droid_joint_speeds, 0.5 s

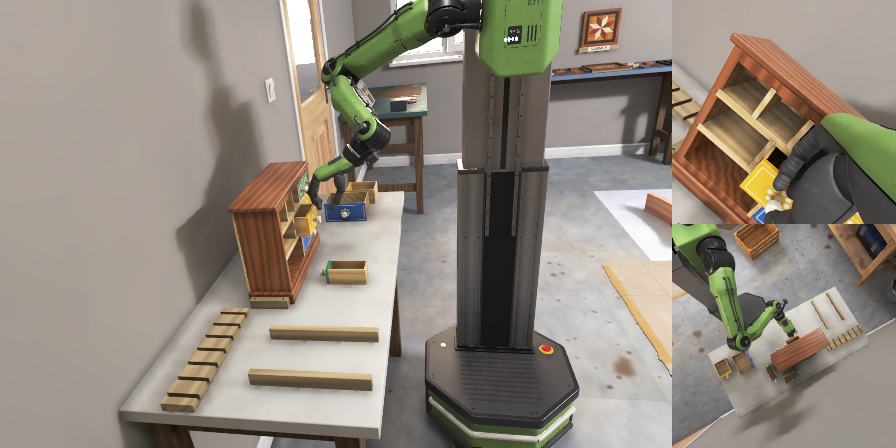R joints -42 61 124 -91 118, 249 -485 208, 2 -19 -98, 18 -96 19, 20, tips 15 30 125, 21 64 126, 4 65 125, -12 64 122. Torso joints 880. Base. Camera 1316 -198 663, -88 -22 -42, -19 98 -11

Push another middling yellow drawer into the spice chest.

[0.19, -0.43, -0.15, 0.10, -0.35, 0.80, 0.000, 0.000, 0.000, 0.000, 0.000, 0.000, 0.000, -0.002, 0.000, 0.000, 0.000, 0.000, 0.000, 0.000, 0.000, 0.000]
